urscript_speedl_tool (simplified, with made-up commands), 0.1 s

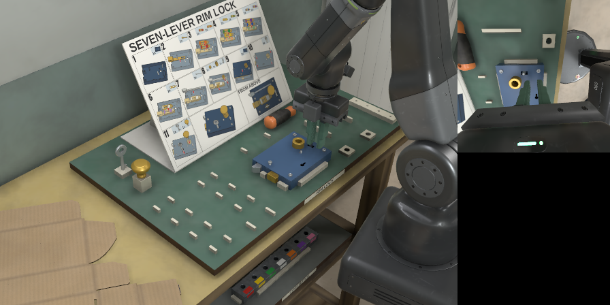R 211 791 1081, 0 100 0, 78 -1 -62, 14. Base. Camera 1694, 1 61 79, 100 -2 0

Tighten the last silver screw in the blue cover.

speedl(in_tool([-0.048, -0.050, -0.003, 0.01, 0.00, -2.22]), a=5)
rq_move(222)
set_base([0.000, 0.000, 0.00])
